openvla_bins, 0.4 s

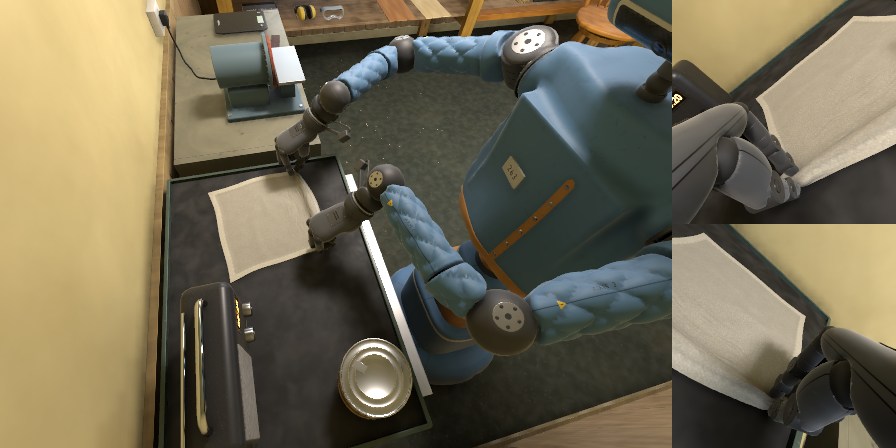R -118 -148 863, -13 56 82, -92 23 -30, 0, tips 16 35 124, 24 51 125, 6 44 67, -13 40 59. L -32 41 746, -12 55 82, 92 -24 30, 0, tips 15 -32 125, 24 -49 124, 6 -44 68, -13 -40 60. Camera 670, 4 -54 -84

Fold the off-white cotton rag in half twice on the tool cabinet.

133 123 119 128 128 128 0 128 128 128 128 128 128 128 129 126 128 129 127 131 123 119 128 128 128 0 128 128 128 128 128 128 128 128 126 128 127 126
